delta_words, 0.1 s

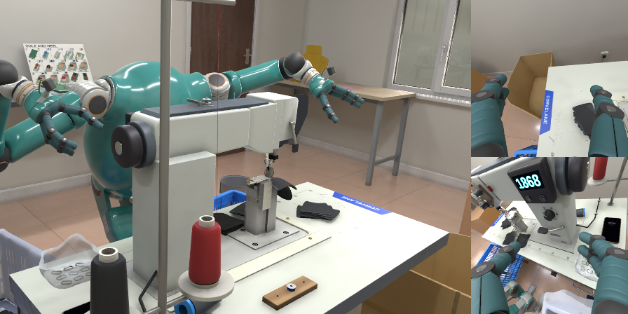R -340 278 1041, 84 53 -13, -32 28 -90, 92, tips 0 -55 146, 12 54 147, -12 54 147. L 371 255 1446, 71 55 -44, -65 27 -71, 126, tips 0 75 145, 12 -74 147, -12 -74 147. Base. Camera 586, 2 29 96, 100 -6 0

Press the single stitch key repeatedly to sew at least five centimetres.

done
